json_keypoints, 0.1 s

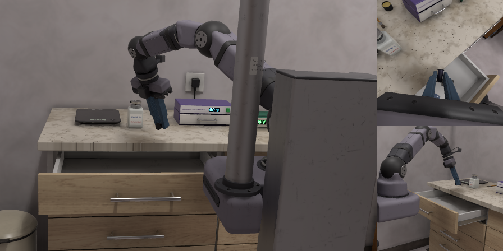R 608 206 191, 28 -32 -91, -76 -65 0, 21. Camera -874 419 552, 95 -20 -24, -19 -98 6
{"arm": {"points": [574.6, 244.2, 300.1, 623.2, 219.1, 191.3, 592.2, 192.4, 191.3]}}

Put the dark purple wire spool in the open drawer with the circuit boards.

{"arm": {"points": [540.4, 275.6, 284.6, 586.4, 250.2, 175.4, 560.9, 227.1, 175.4]}}
